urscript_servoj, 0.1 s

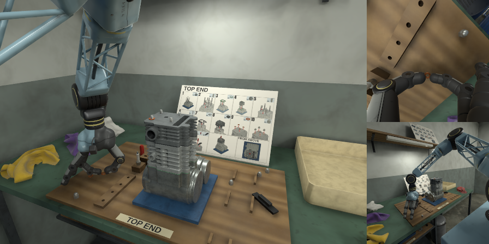R joints 33 53 61 119 -64 51 -63, 607 136 27, 0 0 -100, -65 76 0, 8, tips 0 -17 158, 30 114 165, 0 14 160, -30 106 171. Torso joints 454. Base. Camera 204 -407 442, 82 45 -35, 48 -88 -1
servoj([0.5705, 0.9207, 1.0664, 2.0785, -1.1202, 0.8854, -1.1025])
rq_move(241)
set_thumb([0.000, -0.017, 0.158])
set_index([0.030, 0.114, 0.165])
set_middle([0.000, 0.014, 0.160])
set_ring([-0.030, 0.106, 0.171])
set_torso([0.454])
set_base([0.000, 0.000, 0.0000])

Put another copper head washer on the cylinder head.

servoj([0.6197, 0.8690, 1.1527, 2.0740, -1.0457, 0.9459, -1.1378])
rq_move(255)
set_thumb([0.000, -0.013, 0.155])
set_index([0.030, 0.106, 0.170])
set_middle([0.000, 0.008, 0.156])
set_ring([-0.030, 0.098, 0.175])
set_base([0.000, 0.000, -0.0003])
